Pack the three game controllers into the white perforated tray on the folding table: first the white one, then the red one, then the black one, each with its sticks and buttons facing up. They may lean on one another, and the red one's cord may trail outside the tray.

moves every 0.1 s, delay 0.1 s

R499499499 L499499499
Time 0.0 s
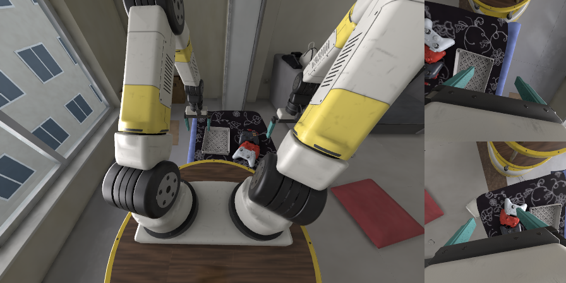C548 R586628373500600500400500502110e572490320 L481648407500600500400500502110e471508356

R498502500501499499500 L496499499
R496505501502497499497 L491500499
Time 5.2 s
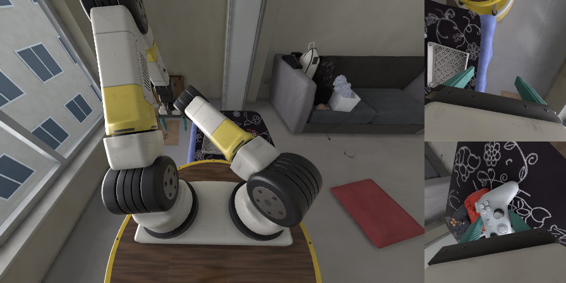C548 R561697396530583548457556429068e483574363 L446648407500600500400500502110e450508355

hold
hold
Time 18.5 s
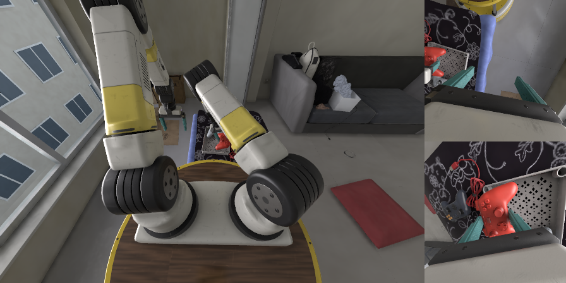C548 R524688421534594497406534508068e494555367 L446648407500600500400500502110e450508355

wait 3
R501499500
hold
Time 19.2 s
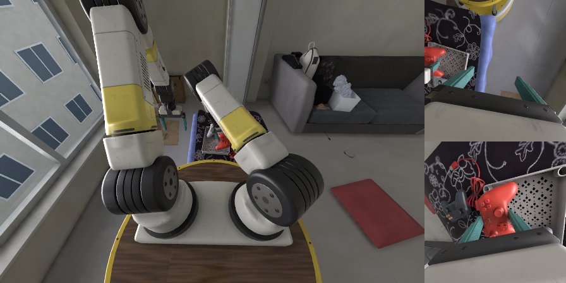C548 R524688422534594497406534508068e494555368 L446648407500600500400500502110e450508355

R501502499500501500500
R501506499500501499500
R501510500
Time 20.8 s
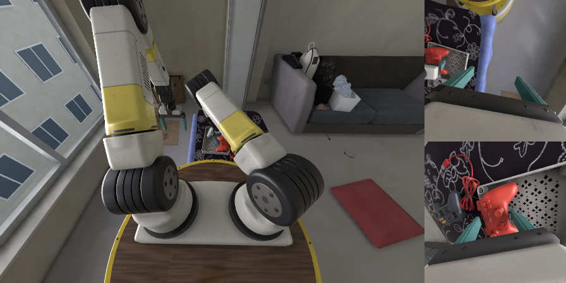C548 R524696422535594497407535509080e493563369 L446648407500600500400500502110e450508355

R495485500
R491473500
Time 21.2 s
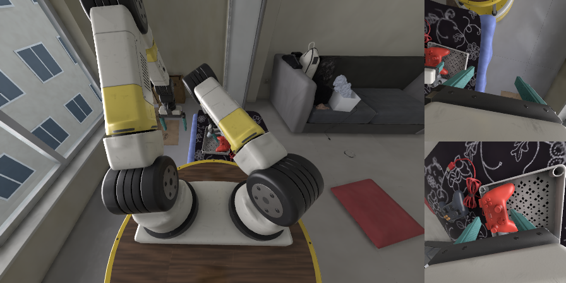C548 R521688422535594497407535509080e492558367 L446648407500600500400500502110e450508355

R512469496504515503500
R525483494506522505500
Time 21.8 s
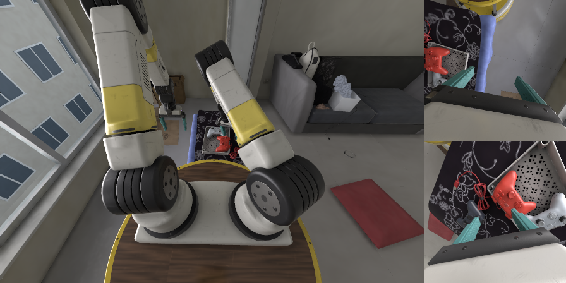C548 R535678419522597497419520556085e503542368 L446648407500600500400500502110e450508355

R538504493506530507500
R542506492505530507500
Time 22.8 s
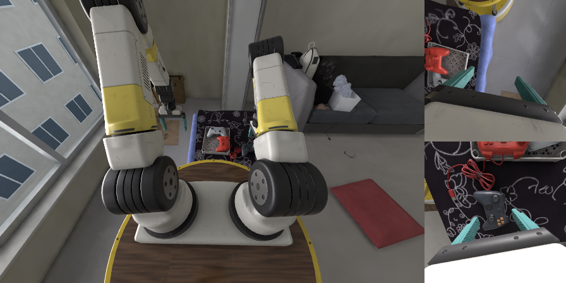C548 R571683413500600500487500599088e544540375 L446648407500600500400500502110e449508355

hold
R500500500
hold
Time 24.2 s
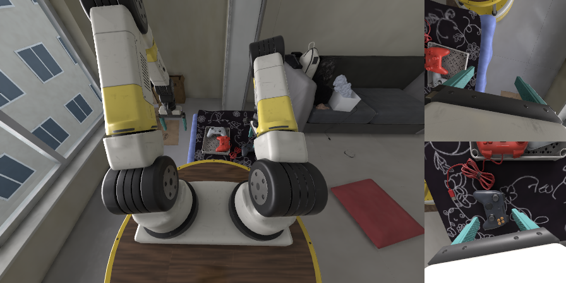C548 R571683413500600500487500599088e544540375 L446648407500600500400500502110e449508355

R500519499501501500500
R500524498
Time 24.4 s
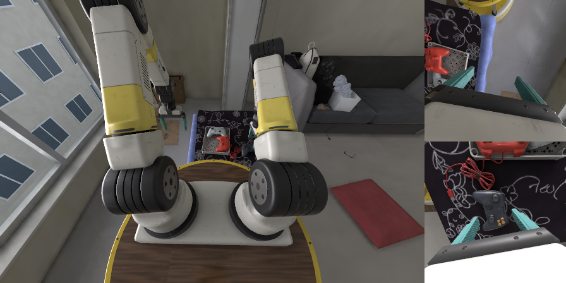C548 R571686413500600500487500599088e545542376 L446648407500600500400500502110e449508355

R500525498
R500523499
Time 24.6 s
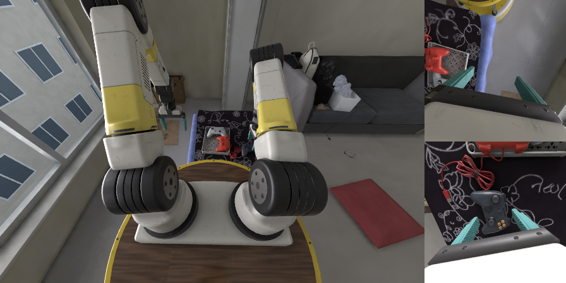C548 R571691413500600500488500599088e546546377 L446648407500600500400500502110e449508355

R500519499
R500515500
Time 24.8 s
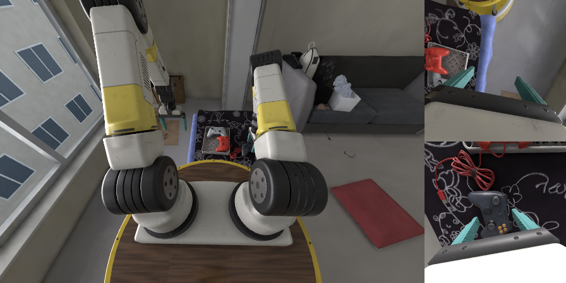C548 R571697413500600500488500599088e547550378 L446648407500600500400500502110e449508355

R500509500
R500505499
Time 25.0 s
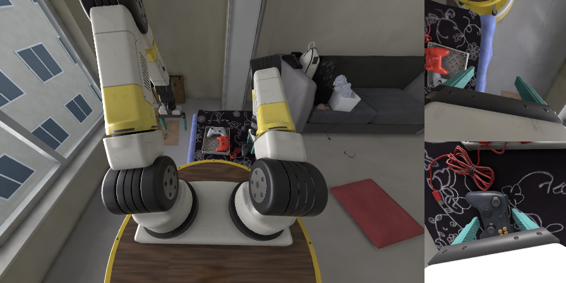C548 R571700413500600501488499599088e548553379 L446648407500600500400500502110e449508355

hold
hold
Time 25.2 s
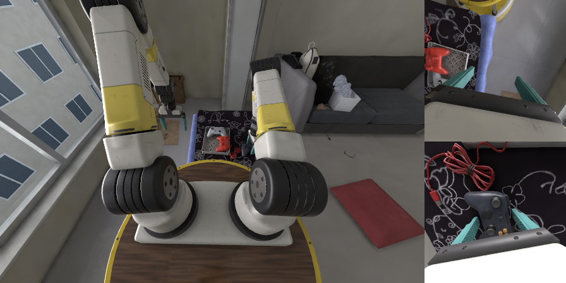C548 R571702413500600501488499599088e548555379 L446648407500600500400500502110e449508355

R500499499500500500460
R500500499500500500460
R500500499500500500460
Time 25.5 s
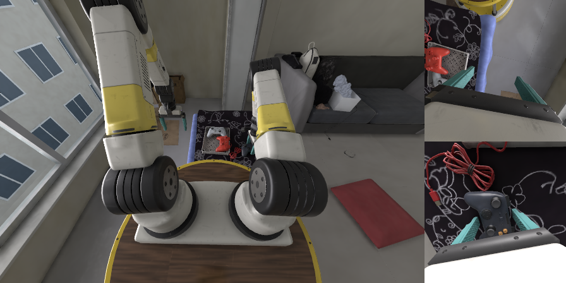C548 R571702413500600501488499599088e548555380 L446648407500600500400500502110e449508355

hold
hold
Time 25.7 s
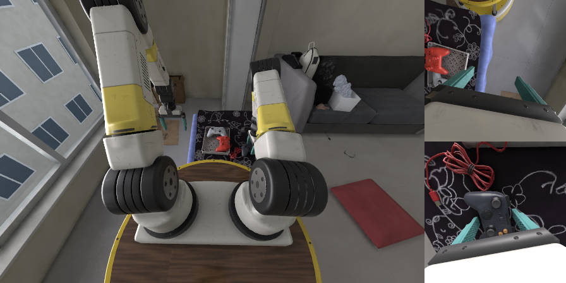C548 R571702413500600500488500599087e548555380 L446648407500600500400500502110e449508355

R500499500501500500460
R500499499501500500490
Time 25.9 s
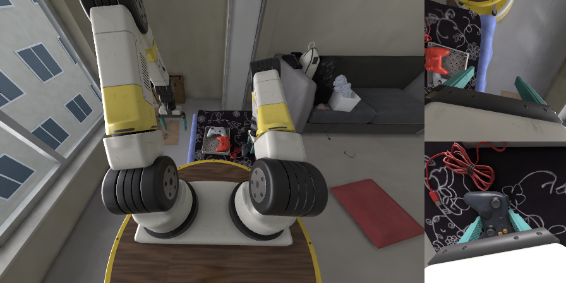C548 R571702413500600501488499599069e548555380 L446648407500600500400500502110e449508355

R500499499500500500490
R500499500500500500490
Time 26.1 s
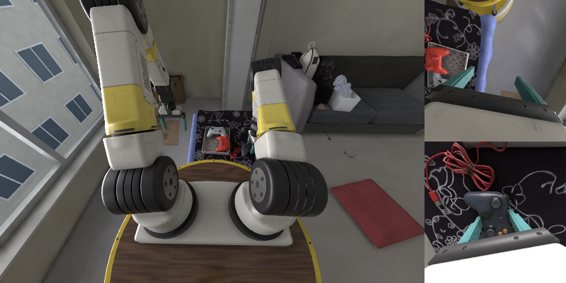C548 R571702413500600501488499599069e548554379 L446648407500600500400500502110e449508355

hold
hold
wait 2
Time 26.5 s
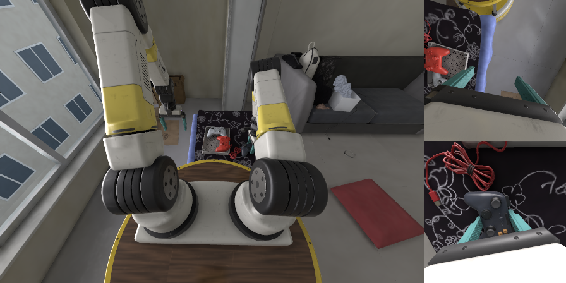C548 R571702413500600501488499599069e548555379 L446648407500600500400500502110e449508355

R500493499
R500485499
R500473499500497501500
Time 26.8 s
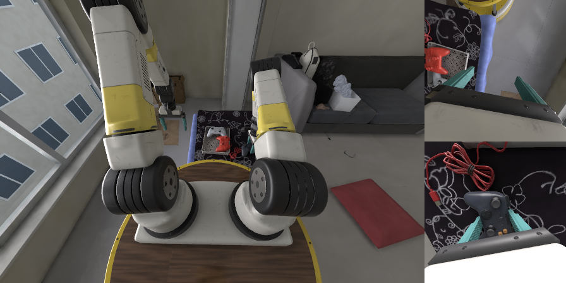C548 R571701413500600501488499599069e548554379 L446648407500600500400500502110e449508355

R499462499500493501500
R494456500501487503500
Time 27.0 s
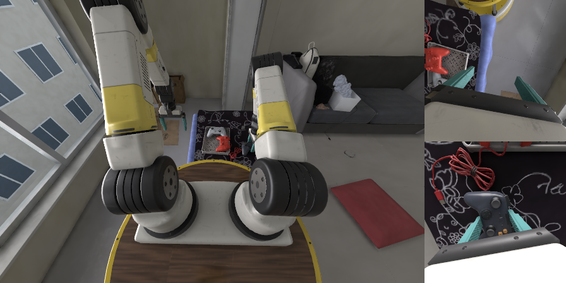C548 R571696413499600501486499599069e548549378 L446648407500600500400500502110e449508355

R485456501502481504500
R471469503501480504500
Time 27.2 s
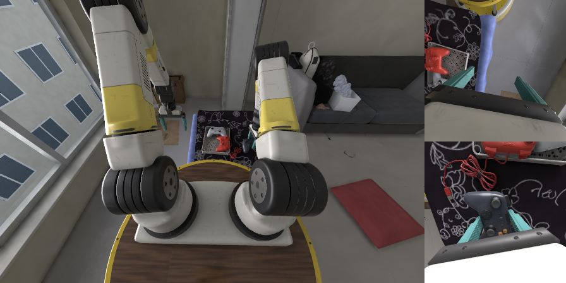C548 R569686413497600502477497597069e549540375 L446648407500600500400500502110e449508355

R456485506501480504500
R450495507502481504500
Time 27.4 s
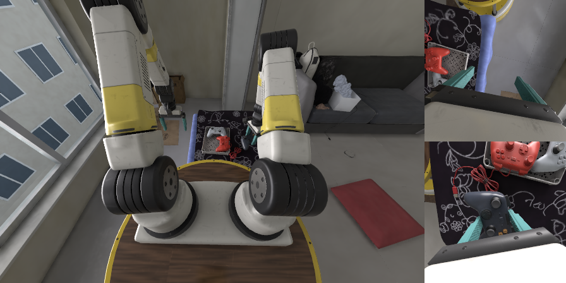C548 R563679414494600503462495592069e548534372 L446648407500600500400500502110e449508355

R449498507502482504500
R449499507501483504500
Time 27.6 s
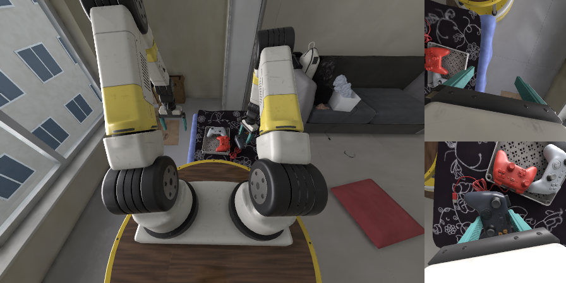C548 R552678416491600503448493585069e546533372 L446648407500600500400500502110e449508355

R449499507502482504500
R449498507504480505500
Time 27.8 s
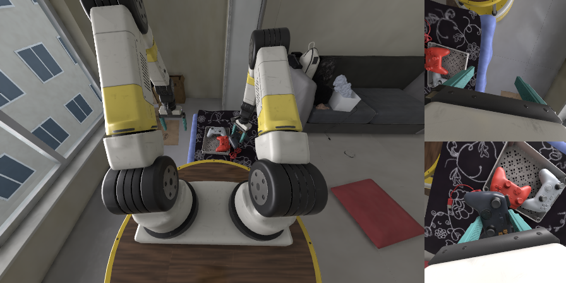C548 R541678418487599502438490577069e542533372 L446648407500600500400500502110e449508355

R449498507505478505500e488506503
R449498507506476505500
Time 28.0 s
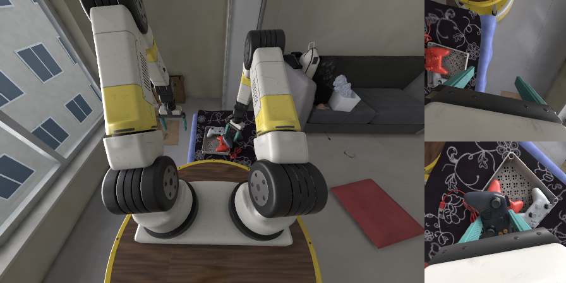C548 R529678419483599503427486567069e539534373 L446648407500600500400500502110e450508355

R449499507506475505500
R450499507506475505500
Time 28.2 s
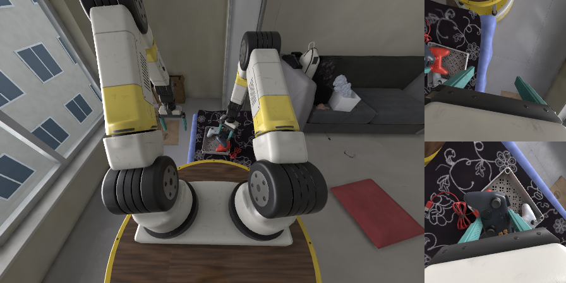C548 R518678421479598503416481551069e536535373 L446648407500600500400500502110e450508355

R451500507506476506500
R459509505506480505500
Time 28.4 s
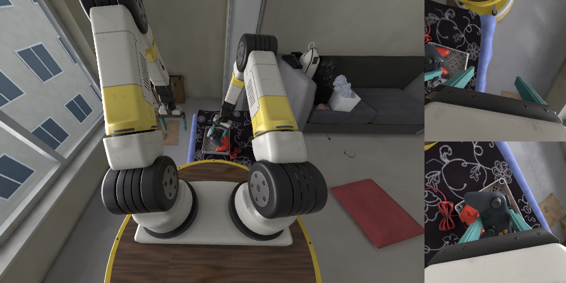C548 R506678423475597503409475533069e535537374 L446648407500600500400500502110e450508355

R471517504505485504500
R483520501502492502500
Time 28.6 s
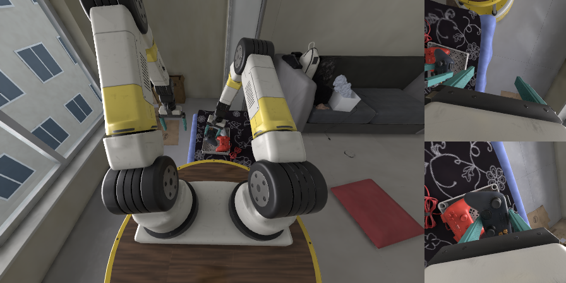C548 R497680424471596503406471516069e533541375 L446648407500600500400500502110e450508355

R494518500
R499512500
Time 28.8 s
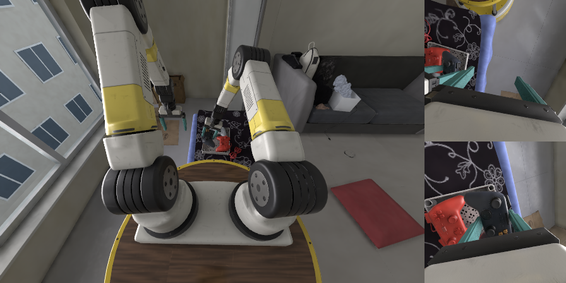C548 R493685425469595502405469509069e533546377 L446648407500600500400500502110e450508355

R501506499
R501502499
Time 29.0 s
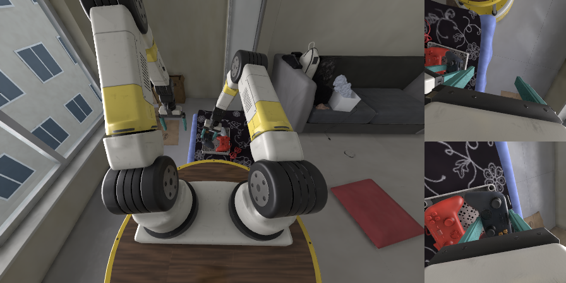C548 R492688425469595502405469509069e532549378 L446648407500600500400500502110e450508355

hold
hold
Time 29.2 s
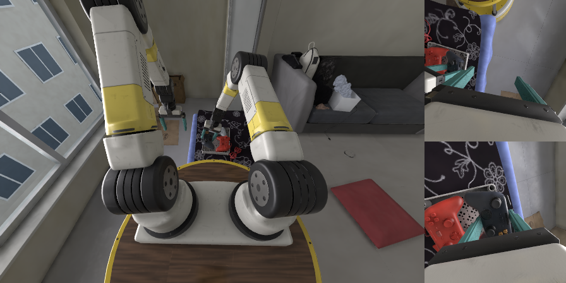C548 R492689425469595503405469509069e532550378 L446648407500600500400500502110e450508355

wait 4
R501498499
hold
hold
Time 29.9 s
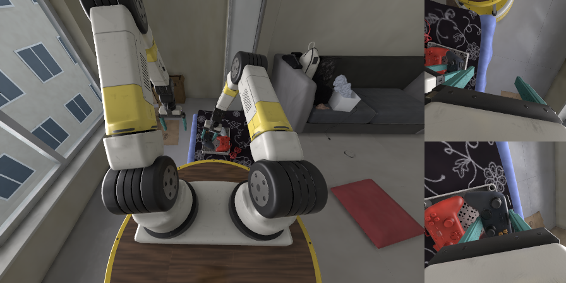C548 R492689425469595503405469509069e533550378 L446648407500600500400500502110e450508355

hold
R501503499
R501507499501500499500
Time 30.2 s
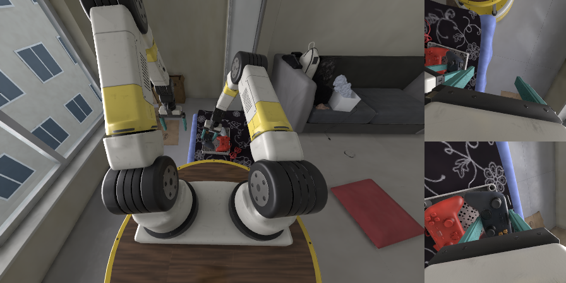C548 R492689425469595503405469509069e533550378 L446648407500600500400500502110e450508355

R501510499
R500511498
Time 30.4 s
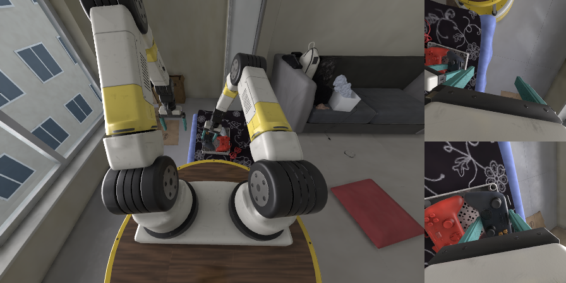C548 R492691425470595503405470509069e532551378 L446648407500600500400500502110e450508355

R500511498
R500509499
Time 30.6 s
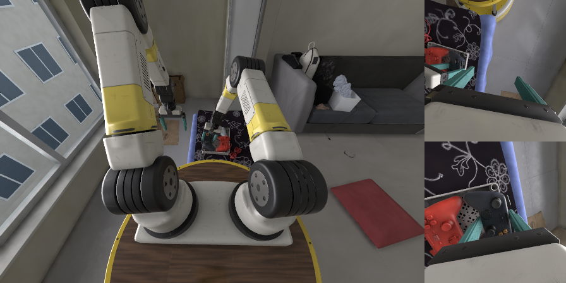C548 R492694425470595503405470509069e532553379 L446648407500600500400500502110e450508355

R501506500
R501503500500500500511
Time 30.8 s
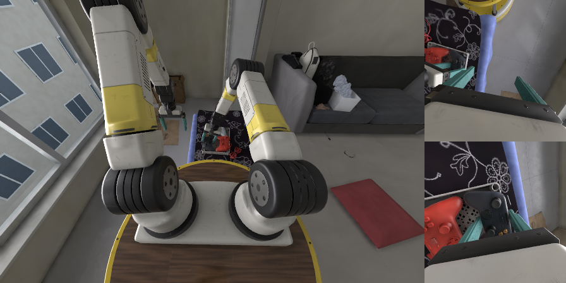C548 R492696425470595503405470509069e532556379 L446648407500600500400500502110e450508355

hold
R500500499
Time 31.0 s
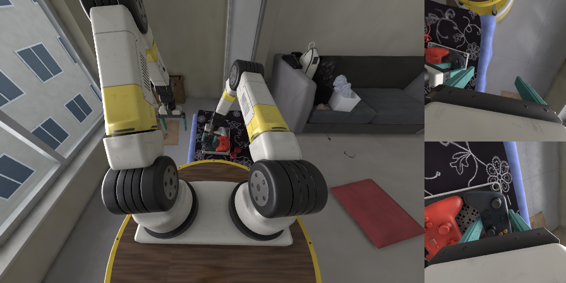C548 R492697425470595503405470509069e532557380 L446648407500600500400500502110e450508355

hold
hold
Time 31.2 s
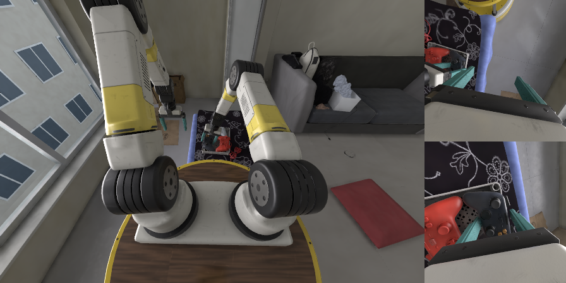C548 R492697425470595503405470509080e532557380 L446648407500600500400500502110e450508355

hold
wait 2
R502494498
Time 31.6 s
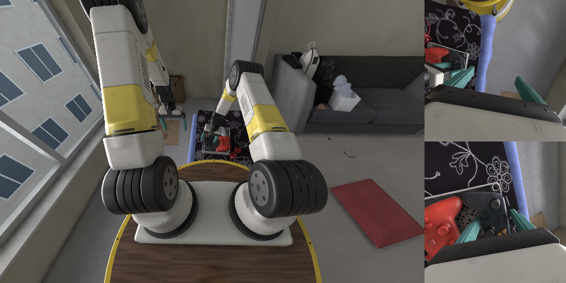C548 R492697425470595503405470509080e532557380 L446648407500600500400500502110e450508355

R504487498
R508477499
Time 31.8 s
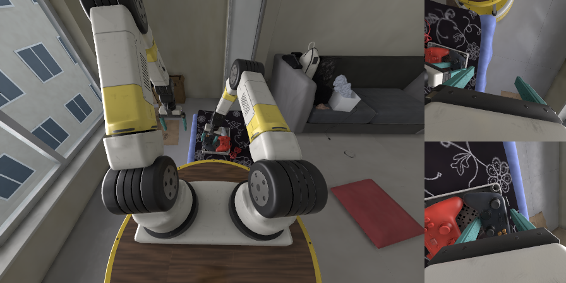C548 R493695425470595503405470509080e532556380 L446648407500600500400500502110e450508355

R511468498
R511461496
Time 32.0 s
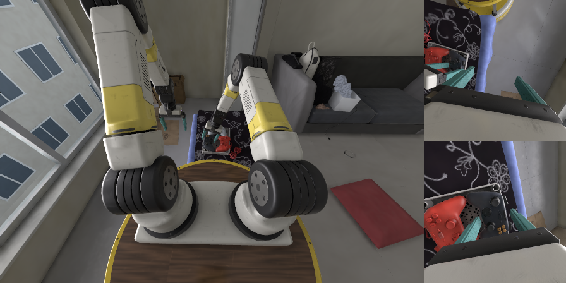C548 R495690425470595503405470509080e533552379 L446648407500600500400500502110e450508355

R510457493500500500513
R507456487
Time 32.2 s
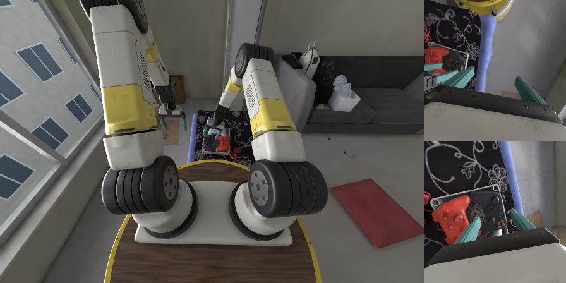C548 R497681424470595504405470509080e535544376 L446648407500600500400500502110e450508355

R504457482499500500524
R501459480
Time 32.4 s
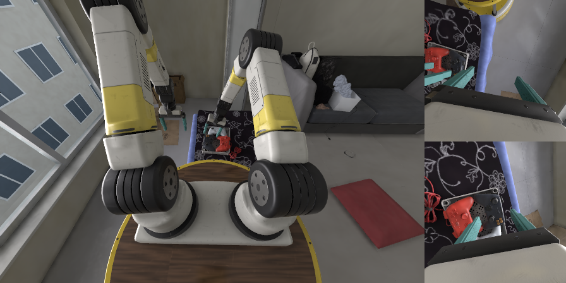C548 R498671420470595504405470509080e537535373 L446648407500600500400500502110e450508355

R500463480500499500529
R500472483
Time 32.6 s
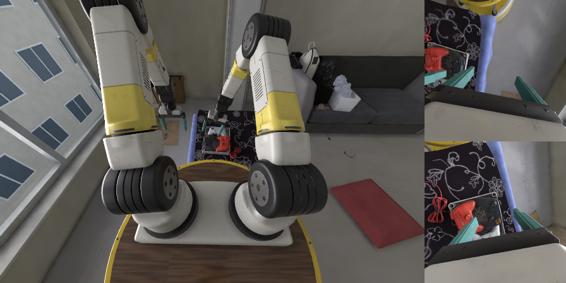C548 R499662416470595504405470509107e538526368 L446648407500600500400500502110e450508355

R500481488499500500500
R500489493
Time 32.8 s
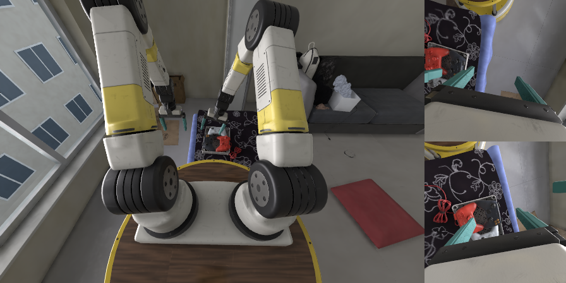C548 R499657413470595504405470508109e538520364 L446648407500600500400500502110e450508355

R500494496
R500497498
